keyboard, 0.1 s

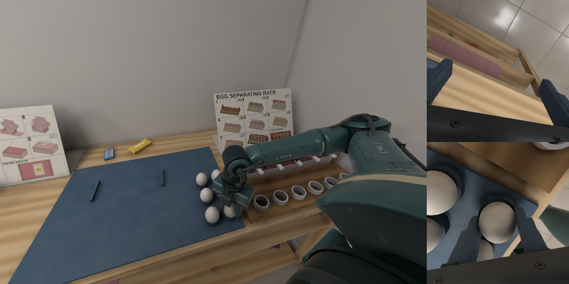R 56 469 286, 0 100 -1, 84 -1 -54, 42. L -553 304 -84, 0 100 0, -86 0 -51, 110. Base. Head -31 35. Camera 512, 0 58 81, 100 0 0

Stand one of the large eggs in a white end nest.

R> d2 r11 w1 x3
